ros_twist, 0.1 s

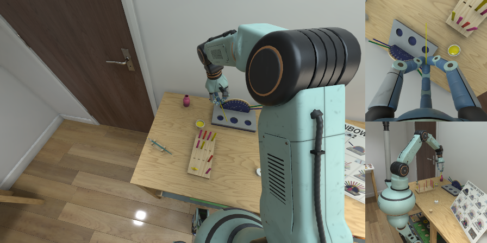R 526 148 225, -3 -33 -94, 3 94 -33, 1, tips 0 -9 147, 7 4 147, -7 4 146. Base. Head 12 57. Camera 37 225 756, 53 11 -84, 21 -98 0

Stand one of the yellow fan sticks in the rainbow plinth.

twist: {linear: {x: 0.113, y: 0.037, z: -0.034}, angular: {x: 0.23, y: 0.34, z: 1.15}}
gripper: {position: 0.000}
thumb: {thumb_x: 0.000, thumb_y: 0.000, thumb_z: 0.000}
index: {index_x: 0.000, index_y: 0.000, index_z: 0.000}
middle: {middle_x: 0.000, middle_y: 0.000, middle_z: 0.000}
cmd_vel: {linear: {x: 0.000, y: 0.000}, angular: {z: 0.00}}
head: {pan: 0.00, tilt: 0.00}
